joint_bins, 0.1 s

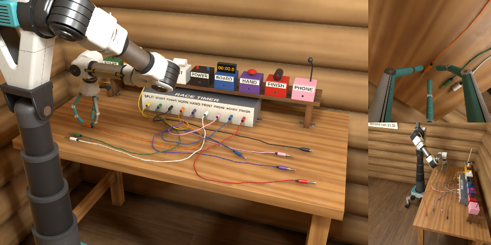R joints 49 22 -93 114 44 -77 -96, 379 102 41, 5 21 -98, -98 -16 -8, 40, tips 0 -27 199, 22 13 199, -23 14 199. Torso joints 525. Base. Camera -824 -962 856, 79 40 -47, 45 -90 -1

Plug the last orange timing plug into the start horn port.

127 128 127 126 128 131 125 45 128 128 128 128 128 128 128 128 128 128 128 128 128
